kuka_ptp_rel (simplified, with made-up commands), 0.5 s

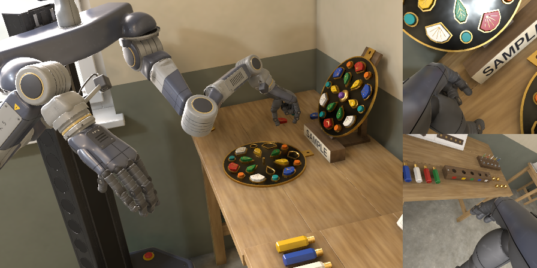R joints 69 85 -50 100 74 -97 22, 478 -350 314, 0 0 -100, 100 0 0, 96, tips 15 -12 123, 21 106 124, 4 106 125, -13 107 122, -28 104 102. L joints -17 62 91 103 -34 -72 -52, 442 462 57, 0 -1 -100, -81 -58 0, 27, tips 15 -17 124, 15 -76 125, 6 -43 75, -10 -40 66, -21 -39 59. Torso joints 526. Base. Camera 969 -790 752, -51 72 -47, 84 52 -12

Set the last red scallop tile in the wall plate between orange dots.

L: PTP_REL {A1 10.26, A2 0.97, A3 1.43, A4 -4.45, A5 -5.75, A6 8.89, A7 11.22}
L: GRIP(25.3)
L: SET_thumb({thumb_x 0.0, thumb_y -1.4, thumb_z 0.1})
L: SET_index({index_x 0.1, index_y 1.0, index_z 0.0})
